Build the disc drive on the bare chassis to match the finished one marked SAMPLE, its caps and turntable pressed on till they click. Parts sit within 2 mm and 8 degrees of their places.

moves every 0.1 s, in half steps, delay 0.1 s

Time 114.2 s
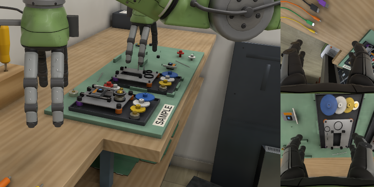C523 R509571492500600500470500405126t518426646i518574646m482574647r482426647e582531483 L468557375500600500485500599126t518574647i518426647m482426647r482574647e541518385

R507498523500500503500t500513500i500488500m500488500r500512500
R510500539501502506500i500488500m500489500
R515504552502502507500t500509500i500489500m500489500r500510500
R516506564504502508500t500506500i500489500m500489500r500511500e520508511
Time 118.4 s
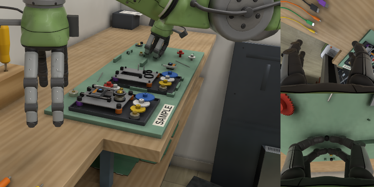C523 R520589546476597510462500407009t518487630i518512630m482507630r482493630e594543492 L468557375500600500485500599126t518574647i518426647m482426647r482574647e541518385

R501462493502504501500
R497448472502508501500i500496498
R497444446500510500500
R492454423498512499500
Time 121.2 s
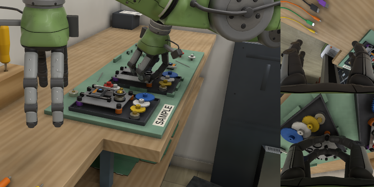C523 R511584472481597518430500429008t518488631i518512631m482507630r482494630e595544478 L468557375500600500485500599126t518574647i518426647m482426647r482574647e541518385

R503502502
hold
hold
hold
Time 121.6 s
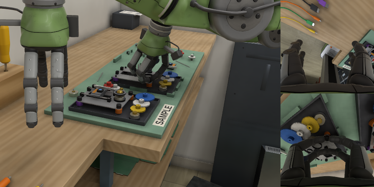C523 R511584472481597518430500429008t518488630i518512631m482507630r482494630e595544478 L468557375500600500485500599126t518574647i518426647m482426647r482574647e541518385

Rt500501499i500498499
Rt500500501i500499500m500499500r500501500
Rt500499500i500501500m500501500r500499500
Rt500498500i500502500m500502500r500498500
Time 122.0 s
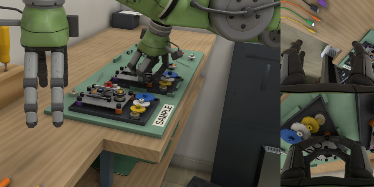C523 R511584472481597518430500429010t518487631i518512631m482507630r482493630e595544478 L468557375500600500485500599126t518574647i518426647m482426647r482574647e541518385

Rt500497500i500502500m500503500r500497500
Rt500497500i500503500m500503500r500497500
Rt500497500i500504500m500504500r500496500
Rt500499500i500502500m500506500r500494500
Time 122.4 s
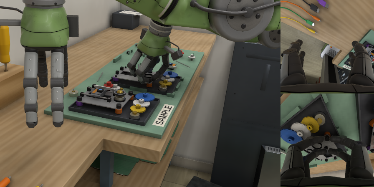C523 R511584472481597518430500429016t518484631i518515631m482510630r482490630e595544478 L468557375500600500485500599126t518574647i518426647m482426647r482574647e541518385

hold
Rr500496501
R502496501
R500492500
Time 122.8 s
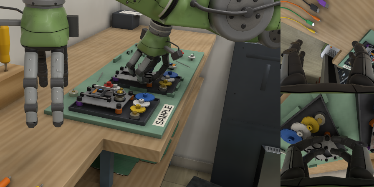C523 R511584472481597518430500429017t518483631i518516631m482515630r482485631e595544478 L468557375500600500485500599126t518574647i518426647m482426647r482574647e541518385

R503492500t500506500i500495500m500496501r500505500
R503494500
Rt500506500i500495500m500495501r500505500
Rt500504500i500494500m500495500r500505500
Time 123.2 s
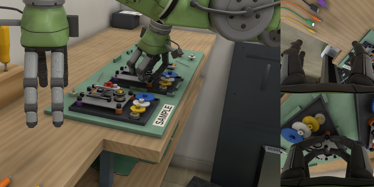C523 R511583472481597518430500429007t518489631i518512631m482512631r482489631e595543478 L468557375500600500485500599126t518574647i518426647m482426647r482574647e541518385

Rt500498500i500497500m500494500r500505500
Ri500499499m500494499r500505499
Rt500501499i500497498m500498499r500501499
Rt500505498i500494497m500496497r500504497
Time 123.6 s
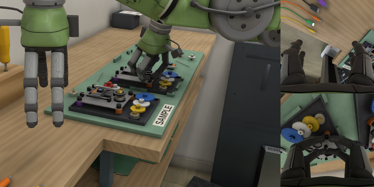C523 R511583472481597518430500429007t518488631i518511631m482507631r482493631e595543478 L468557375500600500485500599126t518574647i518426647m482426647r482574647e541518385

R502502501i500494497
R502506501i500493497m500496497
R503510502t500505497i500492496m500496497r500505497
R503514502i500491496m500495497
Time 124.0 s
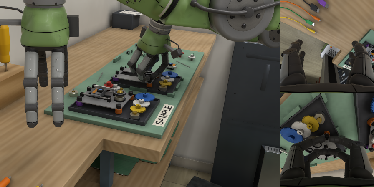C523 R511583472481597518430499429006t518489630i518511631m482506630r482494629e595543478 L469557375500600500485500599126t518574647i518426647m482426647r482574647e541518385

R503516502t500506497i500490495m500494496r500506496
hold
R503508502
R503504502
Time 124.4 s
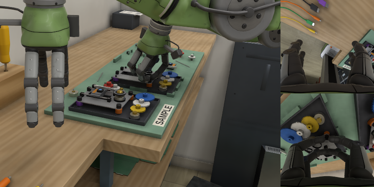C523 R511584472481597517430499429007t518488630i518511630m482506629r482494629e595544478 L468557375500600500485500599126t518574647i518426647m482426647r482574647e541518385

R503500502
R503496502
Rt500507497i500489495m500493496r500507496
R502496501
R502498501t500505498i500491496m500496498r500504498
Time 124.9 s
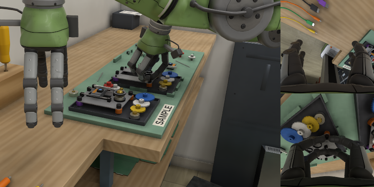C523 R511583472481597518430500429006t518489631i518511631m482506629r482494629e595543478 L468557375500600500485500599126t518574647i518426647m482426647r482574647e541518385

R502500501t500503498i500494496m500498499r500502499
Rt500502499i500497499m500499500r500501500
Rt500501500i500499500m500499500r500501500
Rt500499500i500501500m500501500r500499500
Rt500498500i500502500m500501499r500499499
Rt500497500i500503500m500502499r500498499
Rt500496500i500504500m500503500r500497500
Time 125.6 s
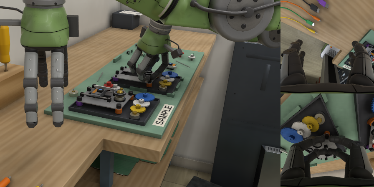C523 R511583472481597518430500429008t518487631i518512631m482508630r482493629e595544478 L468557375500600500485500599126t518574647i518426647m482426647r482574647e541518385

R503500500t500496500i500505500m500507501r500493501
Rt500498499i500503499m500507501r500493501
hold
hold
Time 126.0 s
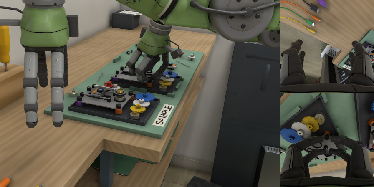C523 R511583472481597518430500429017t518484631i518516631m482514630r482486630e595544478 L468557375500600500485500599126t518574647i518426647m482426647r482574647e541518385

hold
hold
hold
R501478508502504501500t500499500i500501500m500502500r500498500
R499458520502506501500
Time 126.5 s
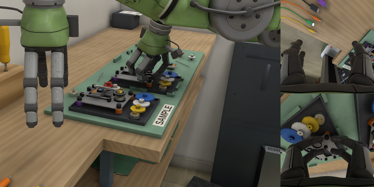C523 R511582473481596519429500430017t518484630i518516631m482516630r482485630e595543478 L468557375500600500485500599126t518574647i518426647m482426647r482574647e541518385

R493460548503510502500
R488474577503514502500i500501500
R484486592503516502500
R481494598505516504500
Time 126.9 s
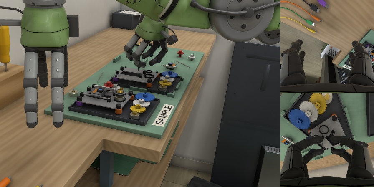C523 R508575488482596522423500437019t518483630i518517631m482517630r482483630e592541479 L468557375500600500485500599126t518574647i518426647m482426647r482574647e541518385

R481498598506516505500
R481500598508516503500
R483500596506516502500
R483498596505516504500
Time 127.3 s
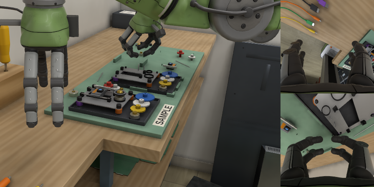C523 R504575509483595527416500446019t518483630i518518631m482517630r482483630e587541483 L468557375500600500485500599126t518574647i518426647m482426647r482574647e541518385

R481498598506516505500
R481498598508516503500
R483498596506516502500
R483498596505518504500
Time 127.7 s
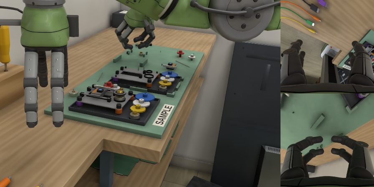C523 R500575531485593533410500457019t518483630i518518631m482517630r482483630e580540489 L468557375500600500485500599126t518574647i518426647m482426647r482574647e541518385

R483502596506518505500
R484508592508516503500
R485520580506514502500
R488532564506512502500
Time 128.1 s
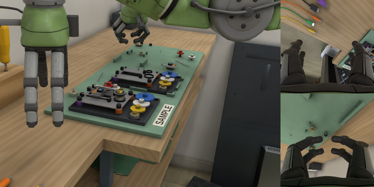C523 R496577551488592538405500469019t518483630i518518631m482517630r482483630e572538496 L468557375500600500485500599126t518574647i518426647m482426647r482574647e541518385

R493540538506510502500
R499538517503506502500
R502524504
hold
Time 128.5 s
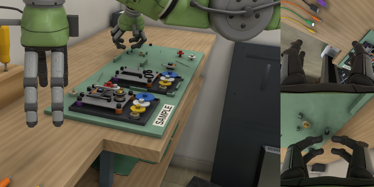C523 R495585557489591540404500473019t518483630i518518631m482517630r482483630e571539498 L468557375500600500485500599126t518574647i518426647m482426647r482574647e541518385

R502500497502500501500
R501498498
R500500500
R501506498
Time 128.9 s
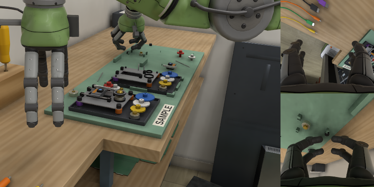C523 R495585556489591541404500474019t518483630i518518631m482517630r482483630e571539498 L468557375500600500485500599126t518574647i518426647m482426647r482574647e541518385

R502512497
R501512498
R501510498
R503508500
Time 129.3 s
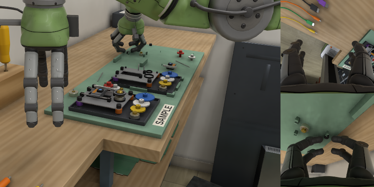C523 R495588556489591541404500474019t518483630i518518631m482517630r482483630e572540498 L468557375500600500485500599126t518574647i518426647m482426647r482574647e541518385

R503504500
hold
Rt500503500i500497500m500497500r500502500
Rt500505500i500495500m500495500r500504500
hold
